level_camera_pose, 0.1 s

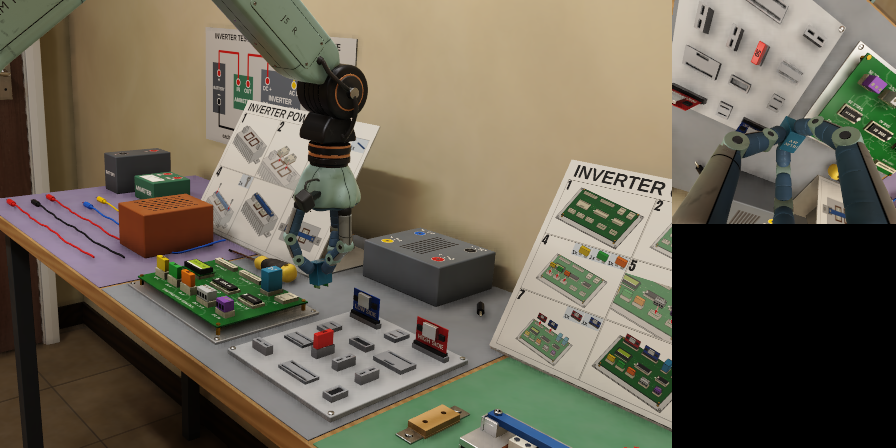R -1 346 986, 0 100 0, -66 0 76, 17, tips 0 -6 145, 20 10 145, -19 10 146. Base. Camera 451, 1 28 96, 100 -5 0
R500587497500600500434500576017t500500500i500500500m500500500 B500500500

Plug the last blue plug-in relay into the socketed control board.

R492584505500600500435500576002t500512493i482490491m518491491
